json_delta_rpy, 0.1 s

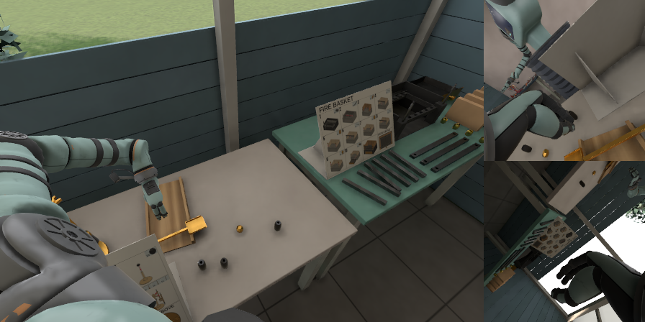R 457 -439 291, 97 -26 -1, 26 96 -5, 16, tips 13 25 105, 20 54 105, 6 53 105. L 256 462 164, -11 -12 -99, 33 93 -15, 0, tips 13 -35 104, 18 -44 106, 3 -42 105. Base. Head 32 44. Camera 78 44 768, 59 38 -71, 53 -85 -2

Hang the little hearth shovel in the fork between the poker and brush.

{"left": {"position": {"x": 0.6, "y": -2.6, "z": -14.2}, "rotation": {"roll": 1.4, "pitch": -1.4, "yaw": -1.9}, "grip": 0.27, "thumb": {"thumb_x": 0.0, "thumb_y": 6.0, "thumb_z": -0.3}, "index": {"index_x": 0.0, "index_y": -6.3, "index_z": -0.4}, "middle": {"middle_x": 0.5, "middle_y": -5.0, "middle_z": -0.4}}}
